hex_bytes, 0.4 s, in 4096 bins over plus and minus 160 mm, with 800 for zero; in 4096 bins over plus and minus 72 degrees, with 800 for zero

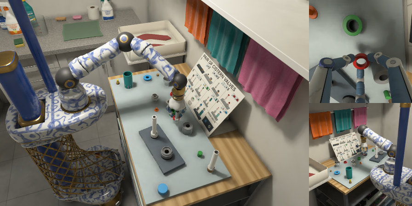R 122 906 822, 0 100 -1, 84 -1 -54, 30, tips 0 -22 146, 21 12 146, -20 11 146. Base. Camera 1815, 0 70 72, 100 0 0

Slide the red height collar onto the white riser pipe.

5E47A7420800800800E32800800800800800800800800800800800800
